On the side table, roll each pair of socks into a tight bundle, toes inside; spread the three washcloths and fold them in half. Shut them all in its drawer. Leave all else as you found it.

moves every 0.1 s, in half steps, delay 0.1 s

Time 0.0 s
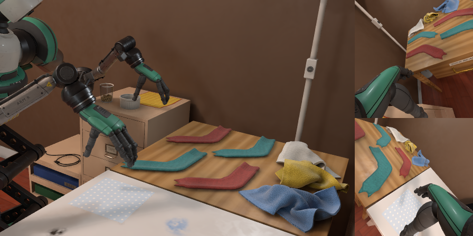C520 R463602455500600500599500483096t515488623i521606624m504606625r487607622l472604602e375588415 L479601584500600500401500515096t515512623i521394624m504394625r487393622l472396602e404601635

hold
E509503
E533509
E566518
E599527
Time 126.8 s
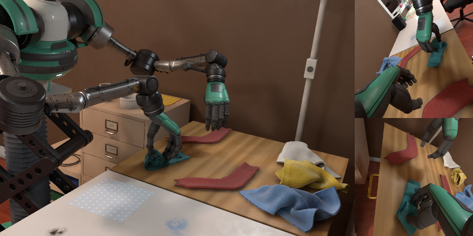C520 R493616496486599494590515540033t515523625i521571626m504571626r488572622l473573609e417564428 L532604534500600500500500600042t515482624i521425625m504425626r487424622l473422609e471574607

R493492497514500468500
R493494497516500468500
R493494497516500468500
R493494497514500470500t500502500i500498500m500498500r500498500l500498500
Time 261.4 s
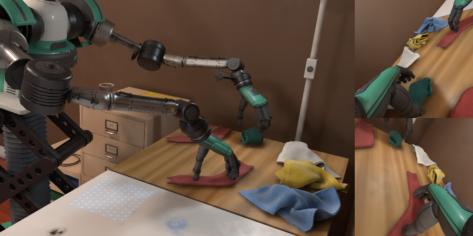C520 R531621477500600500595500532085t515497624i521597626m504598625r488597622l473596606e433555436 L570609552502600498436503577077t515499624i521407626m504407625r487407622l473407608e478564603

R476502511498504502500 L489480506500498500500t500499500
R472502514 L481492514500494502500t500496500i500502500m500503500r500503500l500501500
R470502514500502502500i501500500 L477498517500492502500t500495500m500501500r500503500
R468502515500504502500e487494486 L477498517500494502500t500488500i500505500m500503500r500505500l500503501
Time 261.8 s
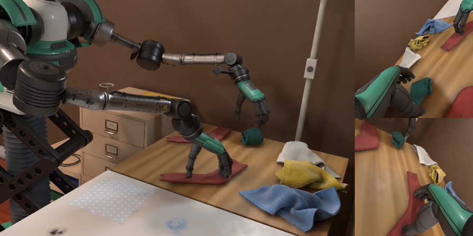C520 R526621479500600499595500530085t515497624i521597626m504597625r488597622l473596606e431555433 L567606554502600498434502575074t515497624i521409625m504409625r487409622l473408608e476564607

R469502517500504500500 L477498515500494502500t500497500m500504500l500502501e487506537
R470502514500504500500 L477498515500494502500t500492500i500504500r500505500l500504501
R470502514 L475498516500494502500t501482499i500510500m500507500r500503500
R470502514500502502500 L475498516500494502500t500498500i500504500m500504500r500504500l500505500
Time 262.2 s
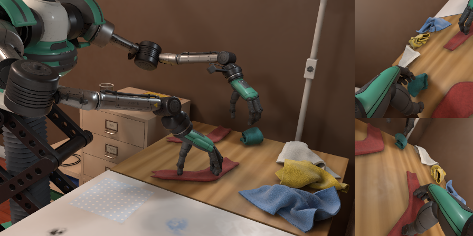C520 R520621483501600500596500527085t515497624i521597626m504597625r488597622l473596606e428555431 L562605557501600499430501572060t515488624i521414626m504413625r487414622l473412609e474566615

R471502516500504502500 L477498517502494502500t500501500i500501500m500501500
R471502516500504502500t501499500 L477498517502494502500i500502500m500502500
R470502514500504502500 L477496517500494500500t500499500i500502500m500501500r500503500l500503500
R470502514i499499499 L477498515500494500500t500491500i500505500m500503500r500503500
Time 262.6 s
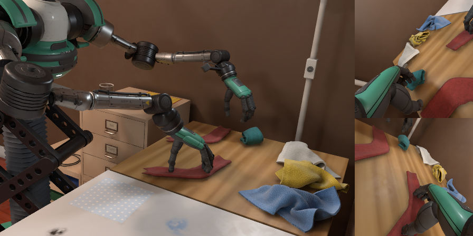C520 R514621486500600500597500524085t515497624i521597626m504597625r488597622l473596606e425555429 L557605561500600500427500568053t515485624i521419626m504417625r487417622l473416609e470567621

R470502514500502502500 L486498509t500501500i500501500m500504500
R470502514500504502500m500498501 L496498503500500502500m500503500
R472502514i500501501 L500500500
R472502514498504502500
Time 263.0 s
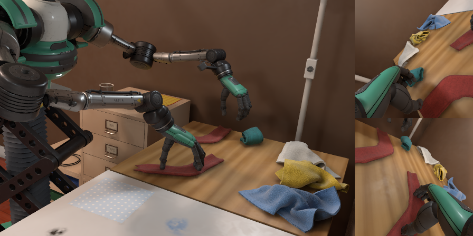C520 R507621489500600500598500522085t515496624i521597625m504597626r488597622l473596606e422556427 L554604562500600500426500567050t515485624i521421626m504420625r487420622l473418609e468568624

R473504516m500498500e495498497
R473504516500502502500e495498497
R472504514500504502500t500501500i500501500m500499500r500499500l499500500e493500497
R472502514t500506501i500498500r500496500l500498501
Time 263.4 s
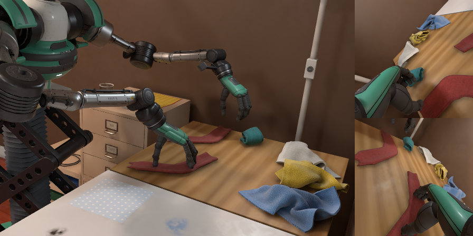C520 R502621492500600500598500519086t515497624i521598626m503597625r488597622l472596607e421556426 L554604562500600500426500567050t515486624i521421626m504420625r487420622l473418609e468568624

R472502514500502502500t500511501i500495500m501498500
R472504514500502502500t500509501
R481502508t500504500m501497500r500498500l500499501
Rm500497500r500497500l500497501
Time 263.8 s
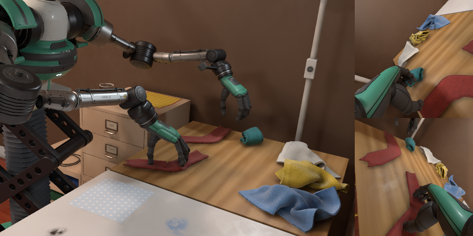C520 R497621495500600500598500518074t514506625i520593626m504596625r488593622l472594607e420557426 L554604562500600500426500567050t515486624i521421626m504420625r487420622l473418609e468568624

Rt501498499r500497500
Rr500497500l500498501
Rm500497501
R498502500500502500500t500498500m500498501
R495502503t500496500i501502500m500500501r500504500l500503499
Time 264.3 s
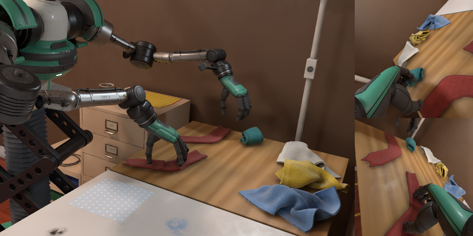C520 R497621495500600500598500518074t515505624i520593626m504594625r488589622l472591609e419557426 L554604562500600500426500567050t515486624i521421626m504420625r487420622l473418609e468568624

R493504506t500493500i501504500m500503500r500508500l500506497
R491504506t500492500i500505500m500504500r500509500l500508497
R489502506t500493500i500504500m500504500r500507500
R491502506t500495499i500503499m501503500l499505498
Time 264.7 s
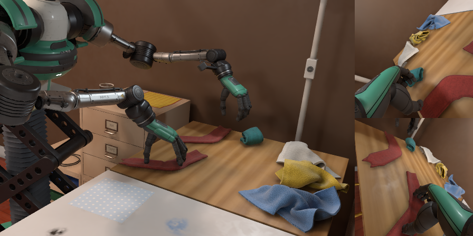C520 R496621496500600500599500517084t515498625i521597626m504597625r488596622l473594607e419558426 L554604562500600500426500567050t515486624i521421626m504420625r487420622l473418609e468568624

R493502508t500496499i500503499m501503500r500502500l499504498
R491502508
R491502506i500502500m501502500r500502500
R491502506t500500501
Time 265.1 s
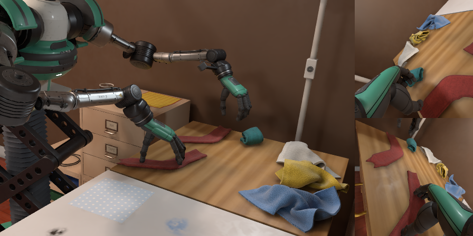C520 R494621497500600500599500517095t515492624i521601625m504602625r488600622l472598606e419558426 L554604562500600500426500567050t515486624i521421626m504420625r487420622l473418609e468568624

R491502506t500500501m501501501r500502500l500503498
R491502506m500500501
R493502506t501500500m500499501
Rm500497501
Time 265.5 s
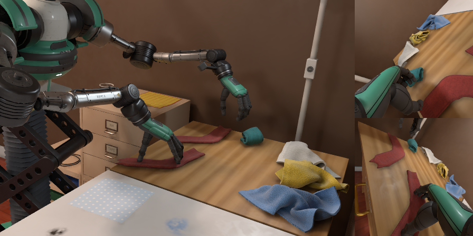C520 R492621498500600500599500517096t514492624i521602625m504605625r488602622l473598606e419559426 L554604562500600500426500567050t515486624i521421626m504420625r487420622l473418609e468568624

hold
Rm501496501
hold
R500496500m501495501 L498500500500498500500t500499500i500501500m500501500r500501500
R500488500 L496504503
R500480500m500496500 L495506507500496500500t500498500r500502500l500501500
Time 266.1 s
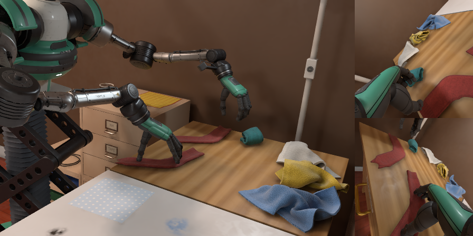C520 R492621499500600500599500517095t515492624i521602625m505601626r488602622l473598606e419558426 L554605562500600500425500567050t515485624i521421626m504421625r487420622l473418609e468568625

R500474500m499500499 L495506507500494500500t500493500i500504500m500502500r500501500
R499474506t500504500i500496500m499498499r500497499l499501500 L495506507t500498500i500502500m500501500r500501500l500502500
R504476520500500498500t500506501i500496501m500501500r500493499l499498501 L495506505500496500500t500494500i500504500m500502500r500501500
R506476529501500496500t500502500i500497500m500498500r500500499l499497501 L495506505500496500500t500502500i500499500
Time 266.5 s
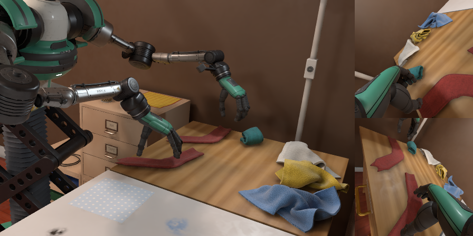C520 R492616499500600500599500517092t515493624i521601625m504599625r488601622l473598606e419557426 L553606564500600500424500565043t515481624i521424626m504422625r487421622l473419609e467568626

R507476531501502496500t500504500i500495500m500495500r500497500e523496514 L493508506500494500500i500499500r500501500l500501500
R507476531501502496500m500491500r500494500l500498501e525494513 L493508506t500502500i500499500m500501500r500502500l500501500
R505476532t500504500i500495500m500495500r500494500l500497502 L495506505500496500500l500501500
R503480524500500498500t500504500i500495500m500495500r500494500 L497504505500496500500r500501500
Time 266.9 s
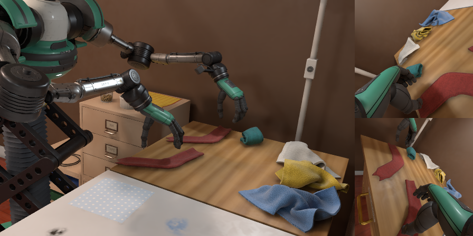C520 R494612506502600500599497516080t515499625i521594625m504594625r488596621l472595607e424556428 L552608565500600500421500562044t515482624i521424626m504424625r487423622l472421609e465569628

R502490512t500504500
Rt500501500i500499500m500499500
Rt500505500i500497500m500498500
Rt500501500i500499500m500499500
R505500513t500504500i500497500m500497500r500497500l500499500 L498502500i500501500m500501500l500501500
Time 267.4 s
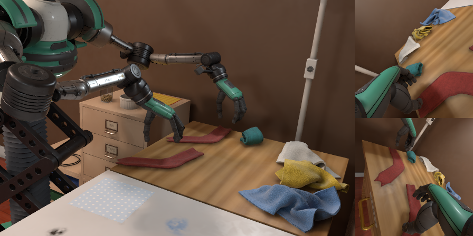C520 R494609509503600500599497516069t515504625i521589625m504589625r488590621l472590609e426556430 L552608565500600500420500560044t515482624i521424626m504424625r488424622l472421609e465569628

R516502536500502498500i500498500m500498500 L496504503500498500500
R525504550t500501500m500498500l500499500 L495504505500496500500t500498500i500502500r500501500l500501500
R528504555t500504500i500497500m500496500r500497500l500499499 L495504507500496500500t500493499i500504499m500501500
R528502554i500495500m500495500r500495500l499500499 L495504505500496500500t500499500i500502500r500502500l500501500
